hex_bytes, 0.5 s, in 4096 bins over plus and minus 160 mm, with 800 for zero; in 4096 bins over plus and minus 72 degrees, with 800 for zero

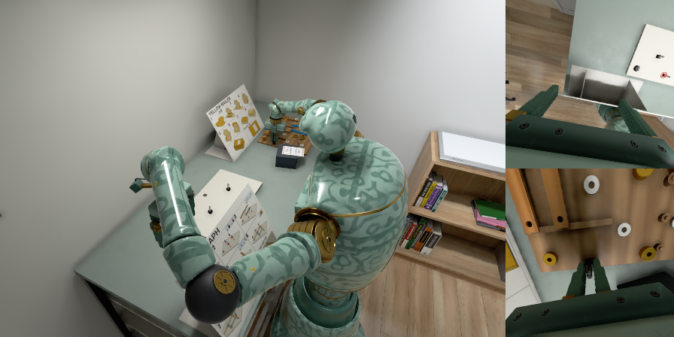R 134 899 1381, 0 100 1, 95 0 -33, 15. L -195 592 483, 0 100 0, 43 0 90, 110. Base. Camera 937, 0 63 78, 100 -1 0

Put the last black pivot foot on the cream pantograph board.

75D7C56E4800800800FFF800800800800800800000800800800
